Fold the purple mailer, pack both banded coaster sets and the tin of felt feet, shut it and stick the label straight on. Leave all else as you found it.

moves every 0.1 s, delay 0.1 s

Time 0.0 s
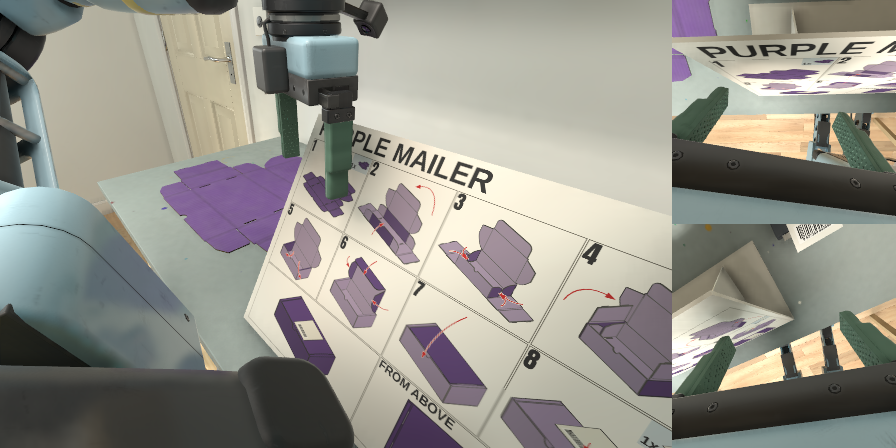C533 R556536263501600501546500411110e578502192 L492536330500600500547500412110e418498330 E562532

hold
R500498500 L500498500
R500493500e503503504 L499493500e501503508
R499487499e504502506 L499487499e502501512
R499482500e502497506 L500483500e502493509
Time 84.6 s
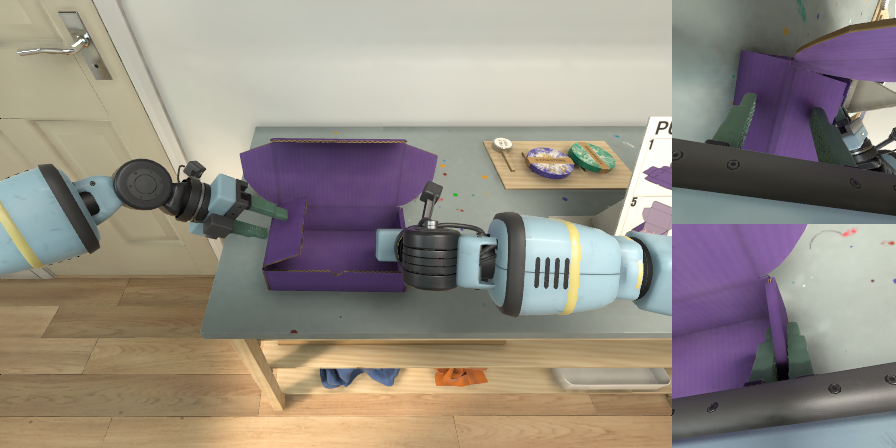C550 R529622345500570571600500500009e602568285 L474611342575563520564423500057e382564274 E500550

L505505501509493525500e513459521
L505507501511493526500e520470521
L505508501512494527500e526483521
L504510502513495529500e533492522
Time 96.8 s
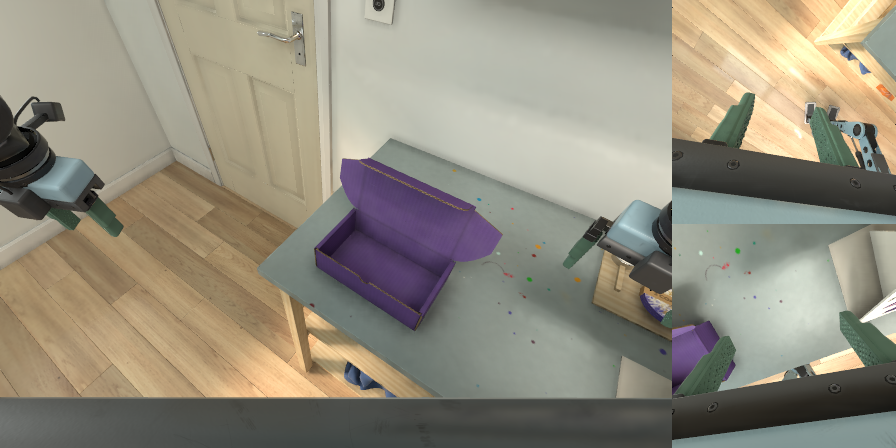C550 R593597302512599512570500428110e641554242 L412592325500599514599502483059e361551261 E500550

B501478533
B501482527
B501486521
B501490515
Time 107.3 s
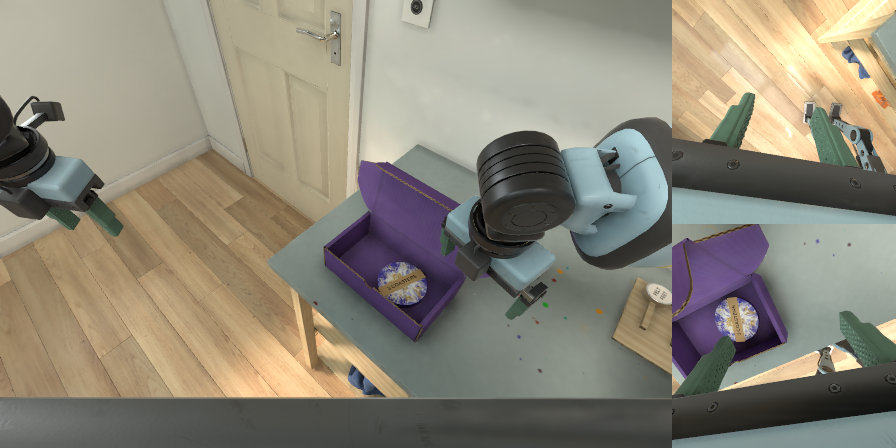C550 R553601307518598513554502416110e619552284 L412592325500599514599502483059e362551259 E500550

R564495510499510501500
R565500517498510500500
R564500518499509500500
R564499518500509501500
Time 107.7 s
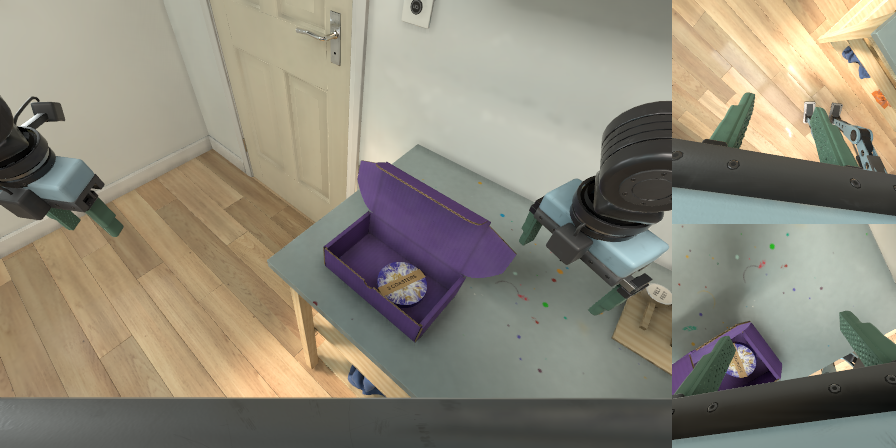C550 R580597310518598509540501409110e635548263 L412592325500599514599502483059e362551259 E500550

R564500517500509501500e513492470
R564505511500509501500
R563511503500509500500
R560519490500509500500
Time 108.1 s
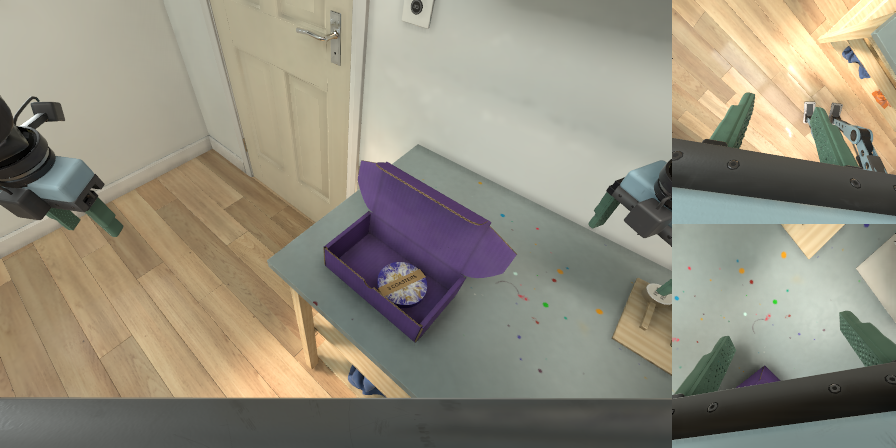C550 R608597316517598506527501404110e642545249 L412592325500599514599502483059e362551259 E500550

R556525479500509501500
R554528474500509501500
R553529473500509500500
R553529473500509500500
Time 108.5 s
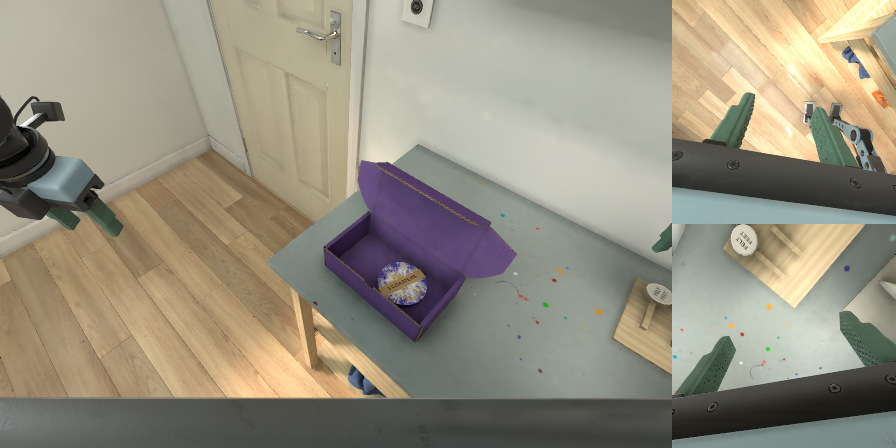C550 R634608309516599503514501401110e646544233 L412592325500599514599502483059e362551259 E500550

R553530473500509501500
R553529473500509501500
R553529473500509501500
R552528474500509501500
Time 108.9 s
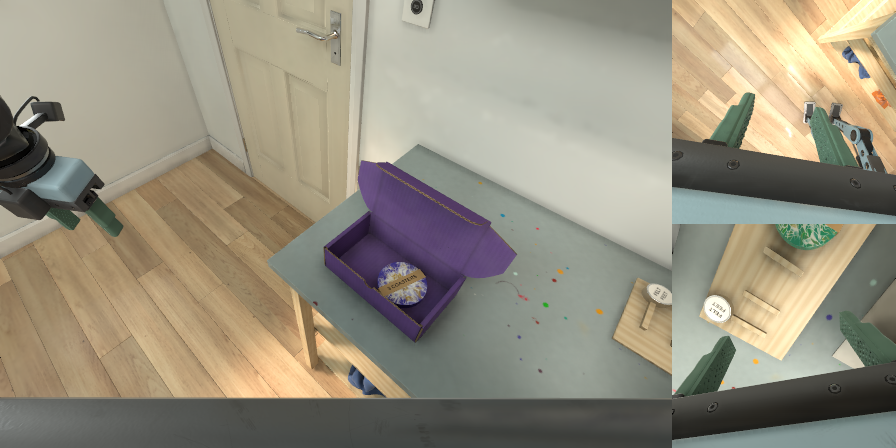C550 R658621297515599501500501400110e646542223 L412592325500599514599502483059e362551259 E500550

R550527475500508501500
R543523479500507500500
R533518484500505500500
R518510491500503500500
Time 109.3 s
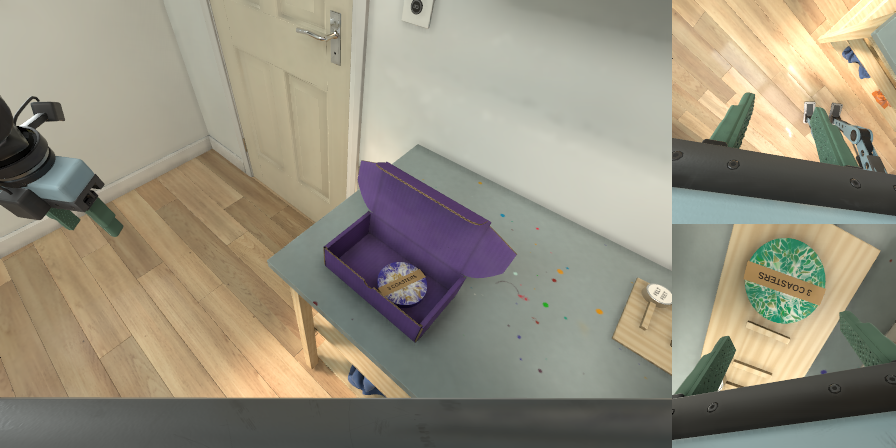C550 R680633286514599499487500401110e646543223 L412592325500599514599502483059e362551259 E500550

hold
hold
hold
R505510499504500501500
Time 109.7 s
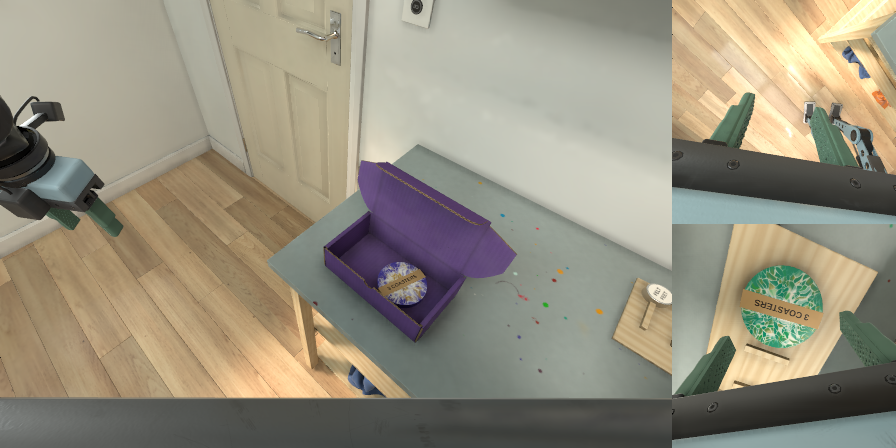C550 R685635284514599498485500401110e646544224 L412592325500599514599502483059e362551259 E500550

R510520498507500502500
R509524499505500501500
R505523501
R502519501
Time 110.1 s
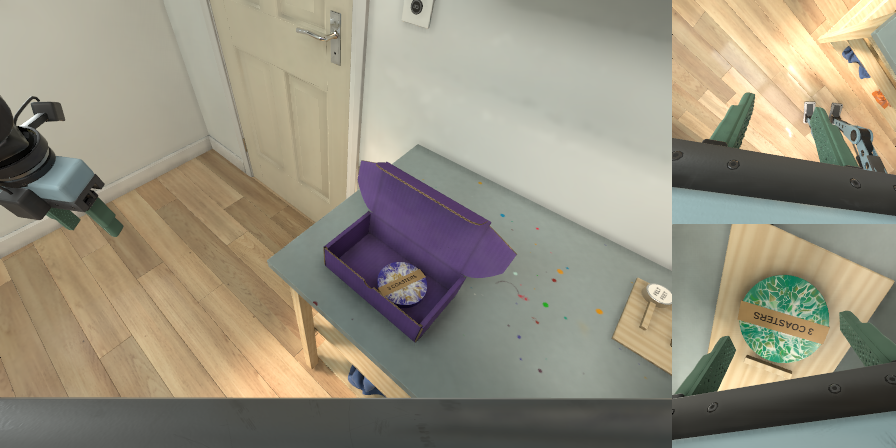C550 R687641283512599504485506401110e646545226 L412592325500599514599502483059e362551259 E500550

R502515500
R501508500
hold
R500500500
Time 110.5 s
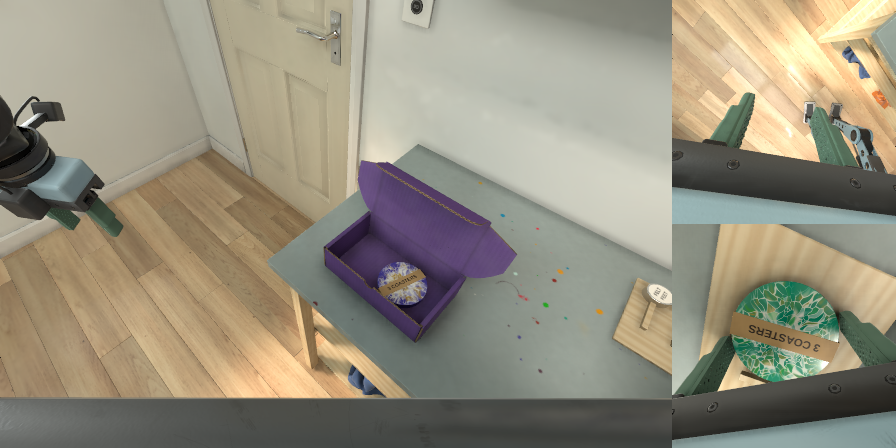C550 R688649284512599505485507401110e646549230 L412592325500599514599502483059e362551259 E500550

R500500500500500500493
hold
R500500500500500500493
hold
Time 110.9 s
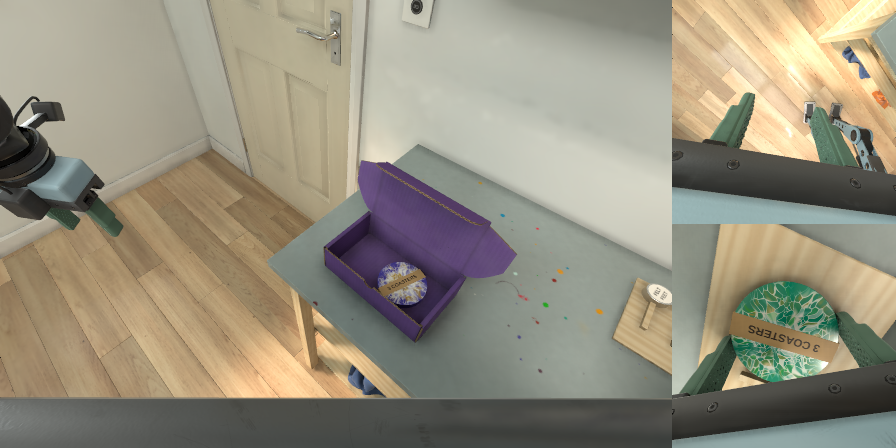C550 R688649284512599505485507401103e646549230 L412592325500599514599502483059e362551259 E500550

R500499500
R500494500
R500487501500500500493
R497478503
R495474505
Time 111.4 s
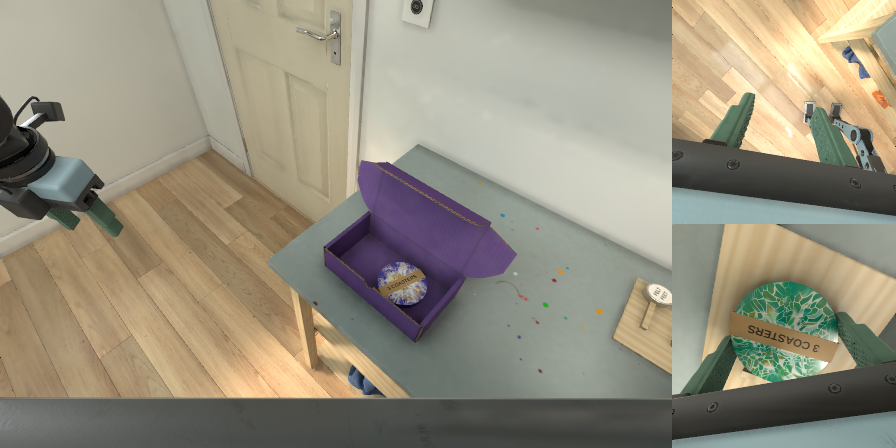C550 R688646284512599505485507401101e646547228 L412592325500599514599502483059e362551259 E500550

R497482503
hold
hold
R500500500
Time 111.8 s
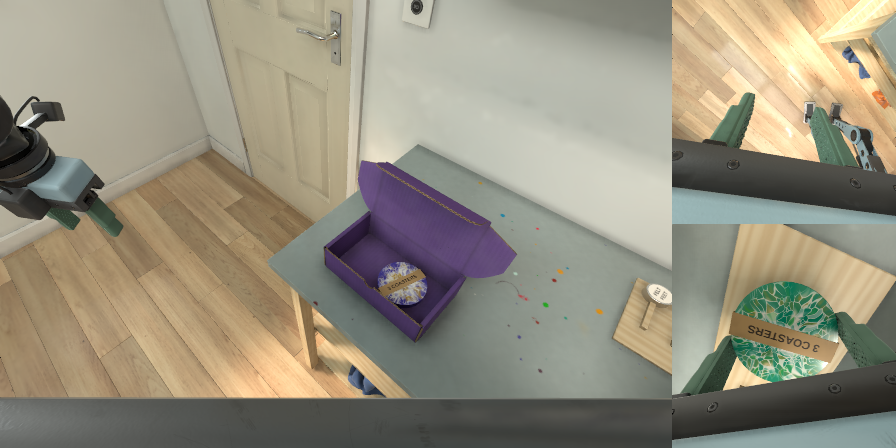C550 R687639285512599505485507401101e646545225 L412592325500599514599502483059e362551259 E500550

R497496501
R482480506500497499500
R465464511500494499500
R453460513500492499500
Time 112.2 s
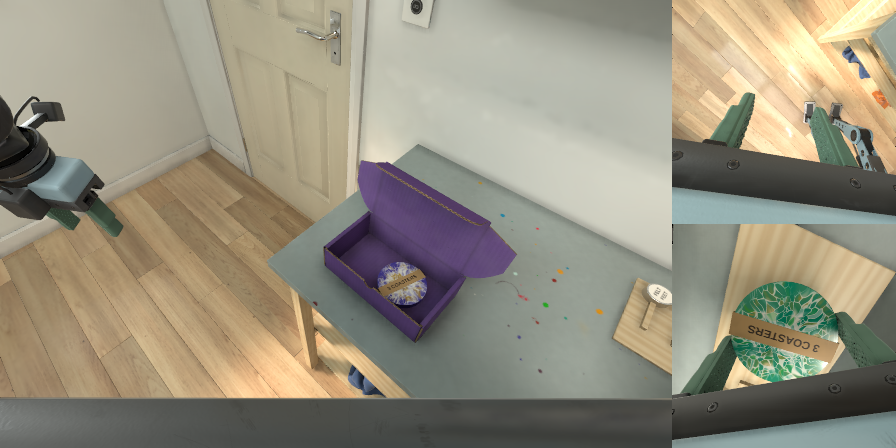C550 R684635286512599505487507401101e646543223 L412592325500599514599502483059e362551259 E500550

R448462514500491499500
R447464516499490499500
R446465516499490499500
R446465516500491498500
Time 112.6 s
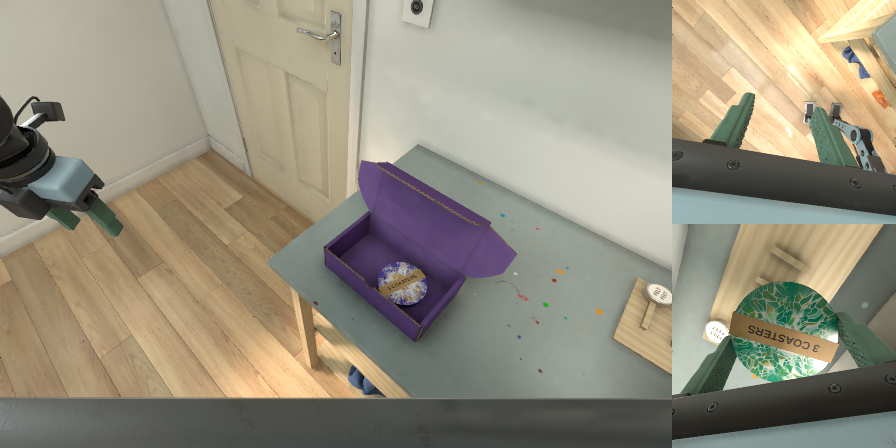C550 R662618293514599507500507400101e646537217 L412592325500599514599502483059e362551259 E500550

R445466515500491498500
R441474513499490499500
R439484510499490499500
R436494507499490499500
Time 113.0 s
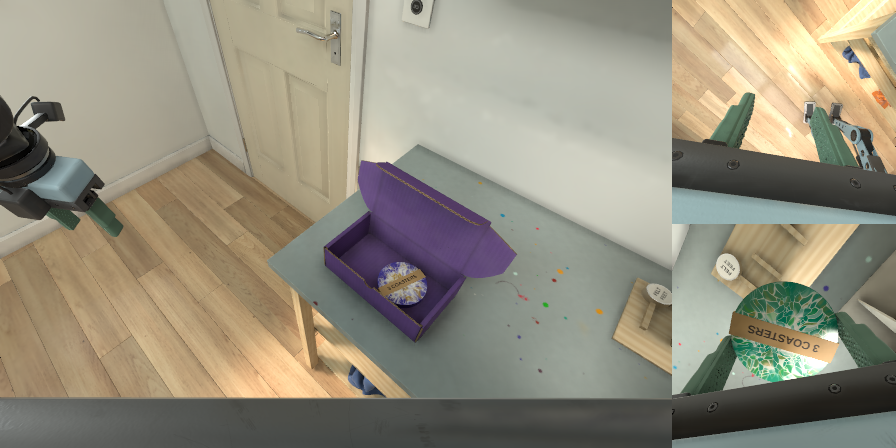C550 R637604299516598509515506401101e646538220 L412592325500599514599502483059e362551259 E500550

R435501503500490499500
R435504502500490499500
R434504502500490499500e493520544
R434504502499491499500e488521552
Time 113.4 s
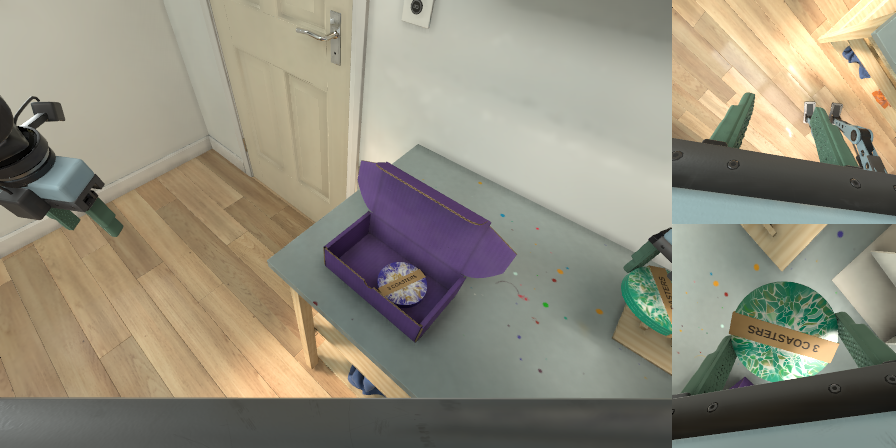C550 R609603301517598511530505405101e646544233 L412592325500599514599502483059e362551259 E500550

R435504503499491499500e482522557
R434505502500490499500e474524560
R434504503500490498500e466523562
R435505505500490498500e458521561
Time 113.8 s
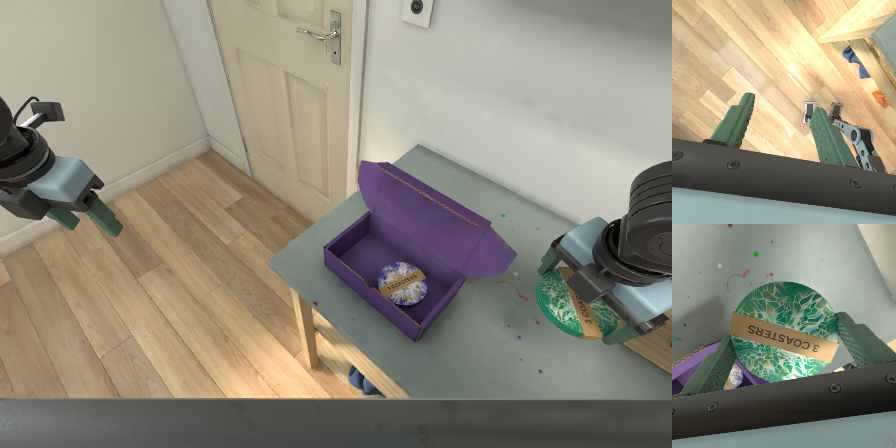C550 R579605301517598513543504410101e638554257 L412592325500599514599502483059e362551259 E500550

R437509511500490499500e454512557
R446518524499490499500e455508548
R456524539500490499500e458510536
R463529546500490500500e462512527
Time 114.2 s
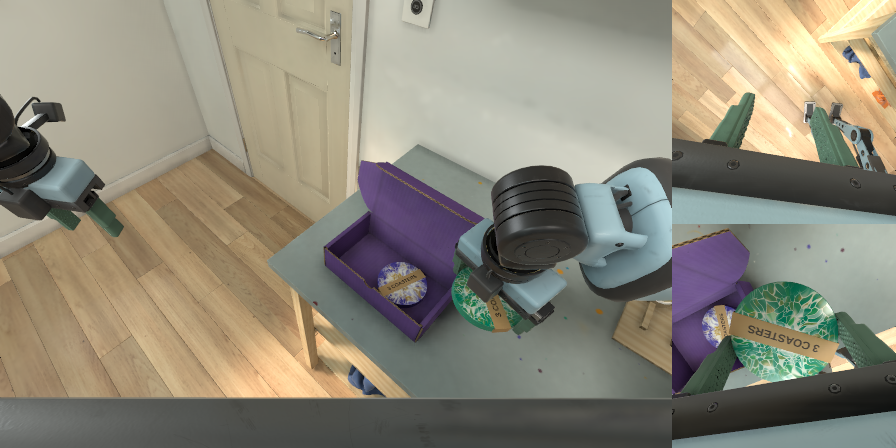C550 R553610307518597515557502418101e618561282 L412592325500599514599502483059e362551259 E500550

R467532548500490500500
R471536546500491499500
R475541541500492499500
R484546526500495500500
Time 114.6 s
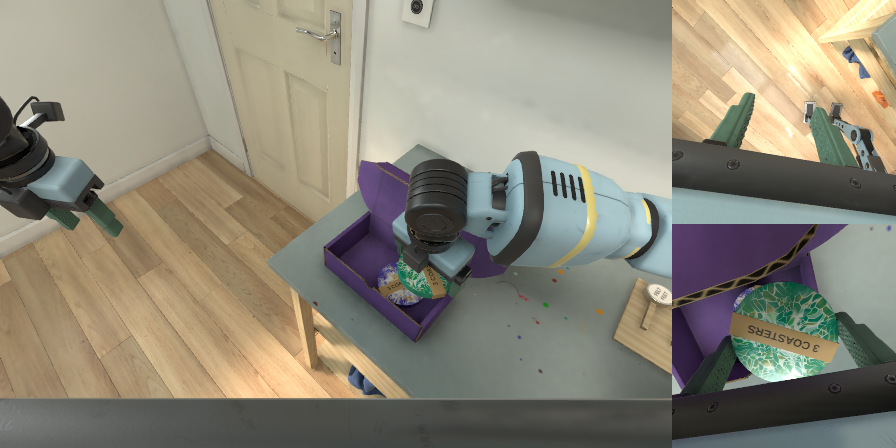C550 R537623327518597516568500426101e601567293 L412592325500599514599502483059e362551259 E500550

R495547510
R501539503
R502528500501499500510
R501515500
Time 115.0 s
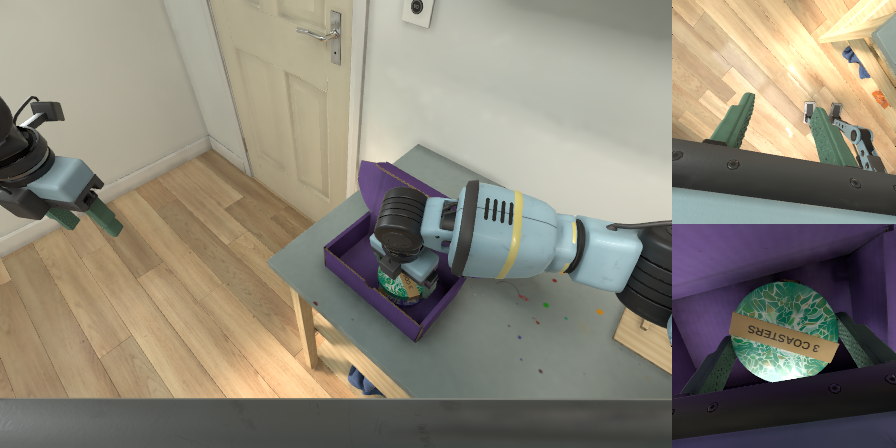C550 R533640334518597517571499429101e593575293 L412592325500599514599502483059e362551259 E500550

hold
hold
hold
hold
hold
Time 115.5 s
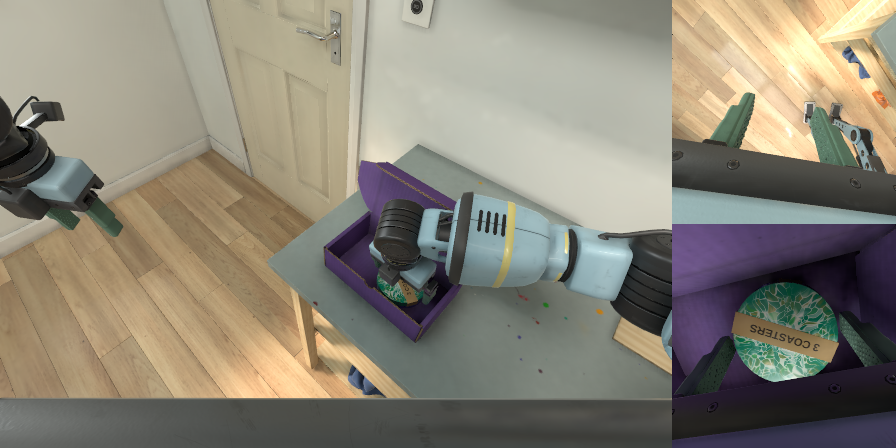C550 R533646334518597518571500430110e592577292 L412592325500599514599502483059e362551259 E500550

hold
R497471497
R497444492
R509439484500500501500
R524450473499500501494e533477492
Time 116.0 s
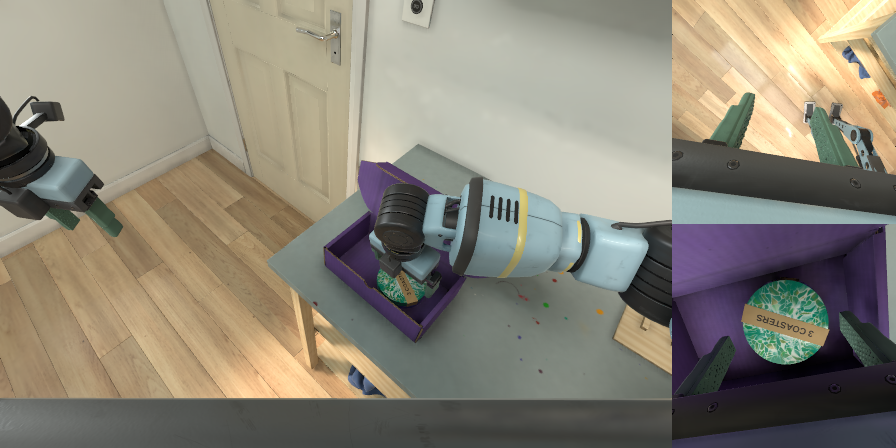C550 R532637333518597518571500430110e594573293 L412592325500599514599502483059e362551258 E500550

R537460466e542478484
R544467461499500500497e547481475
R547471459e548483468
R549472462499501500496e548480462
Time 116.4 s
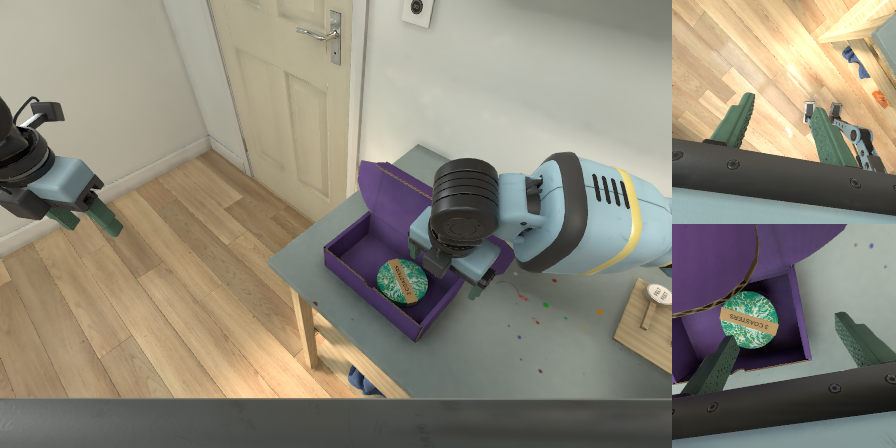C550 R546616318516597518572501430101e612564286 L412592325500599514599502483059e362551259 E500550

R555479472
R561486483498500500497
R566492491
R567494497499500501497
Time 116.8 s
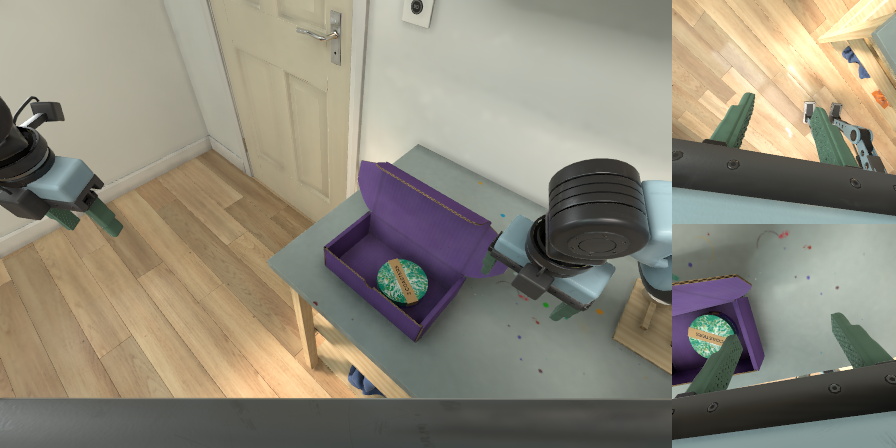C550 R570606306516597516571500430094e632555267 L412592325500599514599502483059e362551259 E500550

R567495500499500501500
R567496501499500500496
R566496501499500500500
R567496501499500500497
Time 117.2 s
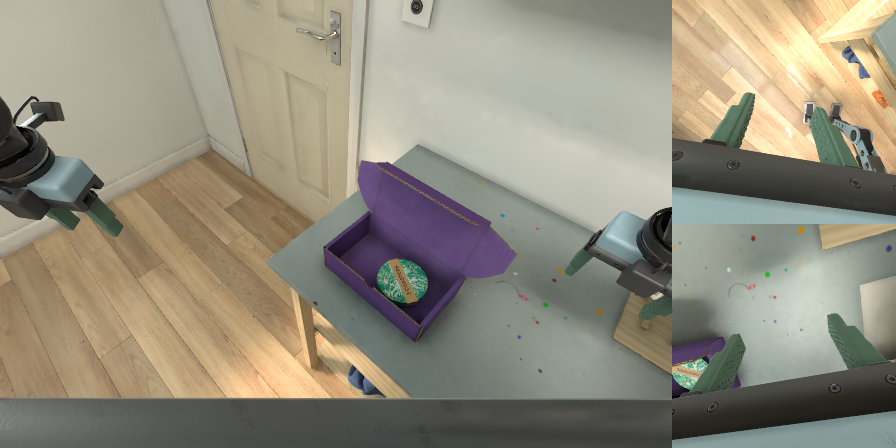C550 R600604306515598515571500430087e644547241 L412592325500599514599502483059e362551259 E500550

R566496500499500501500
R565497501500500501496
R564505506500500500500
R557517512499500500497
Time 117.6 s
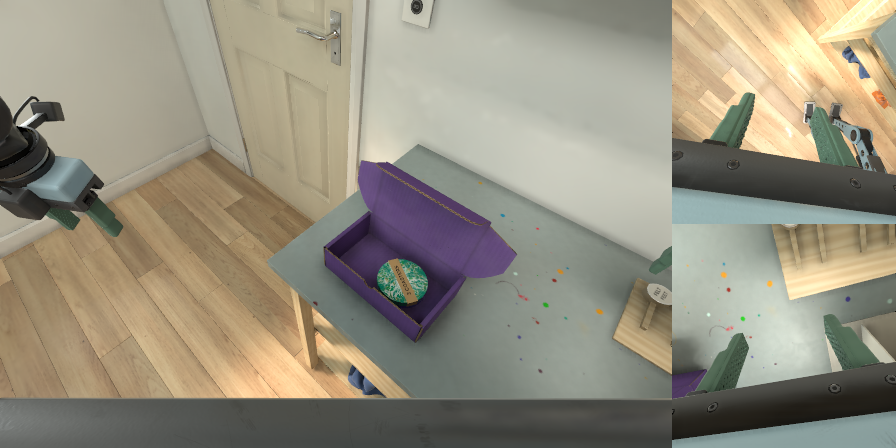C550 R630602306513598514571501430080e646541225 L412592325500599514599502483059e362551259 E500550

R543535520
R531549527500500500497
R524554530500500500500
R521553529499500500500e492522539
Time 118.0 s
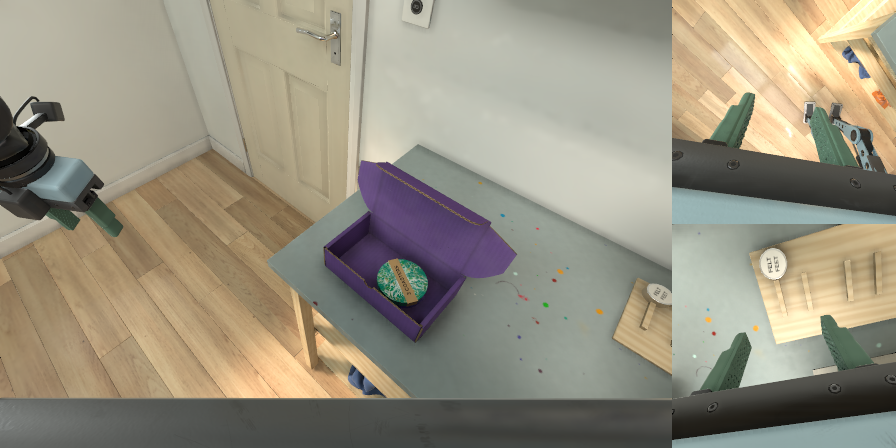C550 R649613313513598513571500430074e646545232 L412592325500599514599502483059e362551259 E500550

R517545525e490519536
R513534521
R505520511500500500500
R499509503500500500497
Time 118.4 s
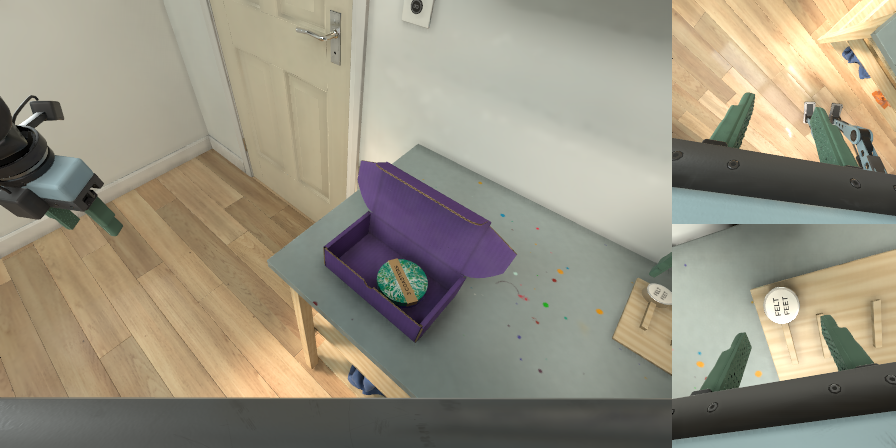C550 R659635325513598512571500430074e642554246 L412592325500599514599502483059e362551259 E500550

R498501501
hold
hold
hold
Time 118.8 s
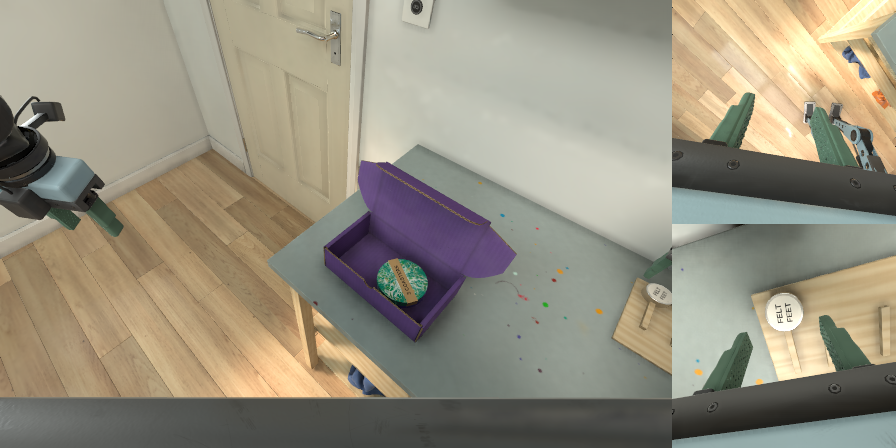C550 R659637326513598512571500430071e641555248 L412592325500599514599502483059e362551259 E500550

R504515504
R508529507
R507531506
R504523504
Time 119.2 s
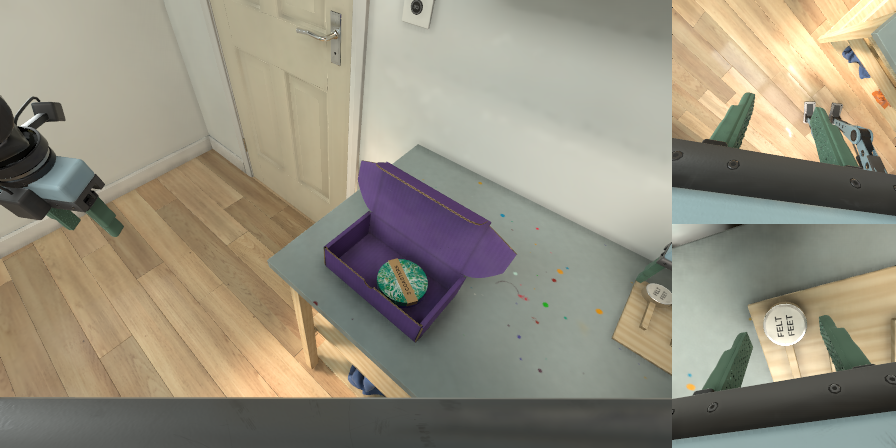C550 R661645328512598512571500430071e639558252 L412592325500599514599502483059e362551259 E500550

R502512502
hold
hold
R500501500500500500493
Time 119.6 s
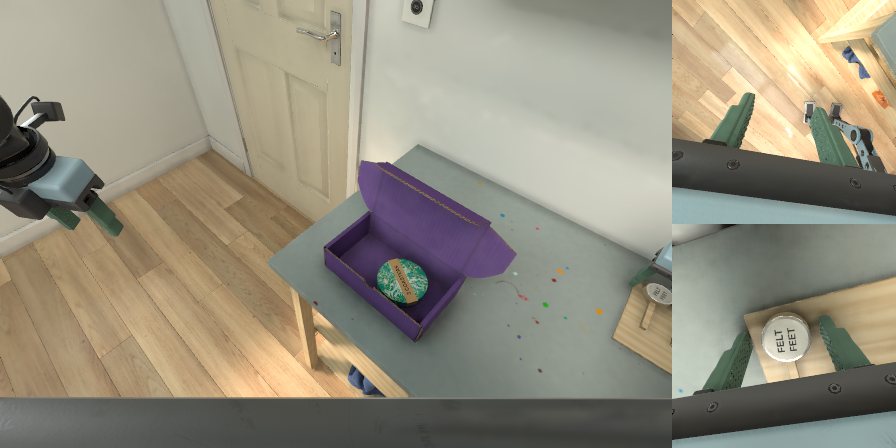C550 R662650329513598512571500430071e637562255 L412592325500599514599502483059e362551259 E500550

hold
R500501500500500500493
hold
R501500499500500500493
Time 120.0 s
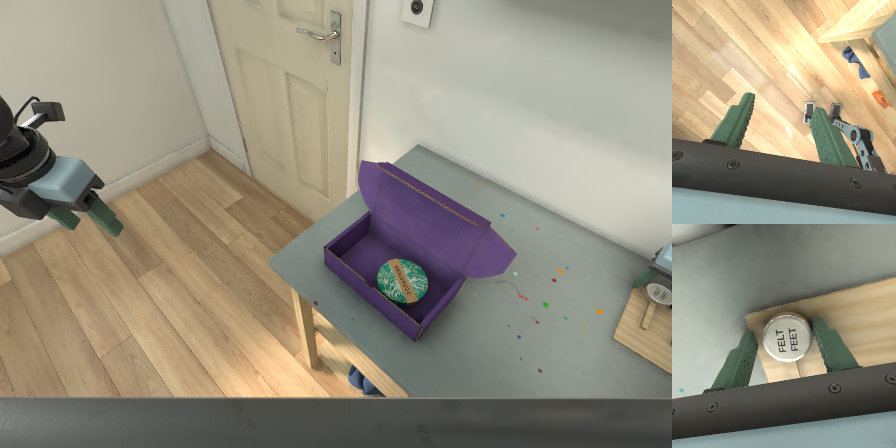C550 R662650329512598513571500430059e637562255 L412592325500599514599502483059e362551259 E500550

hold
R500500500500500500493
hold
R500500500500500500493
